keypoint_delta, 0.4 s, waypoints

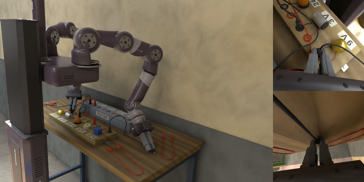R 86 510 961, 40 69 -60, 83 0 55, 11. L -381 476 1357, 1 76 -65, -100 0 -2, 11. Base. Camera 1348, 1 25 97, 100 -5 0

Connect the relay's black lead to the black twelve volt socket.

R501493499508501508489502495 L500500499489503503509503503 B500500500
